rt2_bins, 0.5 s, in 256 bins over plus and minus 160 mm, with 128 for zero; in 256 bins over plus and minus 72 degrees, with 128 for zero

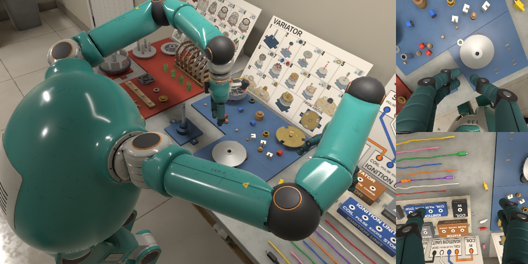R 463 -455 1029, 0 0 -100, 0 100 0, 126, tips 0 -75 146, 12 74 147, -12 74 147. L 378 -129 1000, 8 -1 -100, -53 -85 -4, 15, tips 0 23 146, 12 -9 147, -12 -10 147. Base. Camera -118 -645 1644, 44 55 -71, 80 -60 4

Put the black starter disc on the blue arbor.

0 128 128 128 128 128 128 0 128 128 128 128 128 128 128 128 128 128 127 127 128 128 128 244 128 125 128 128 123 128 128 123 128 128 128 128
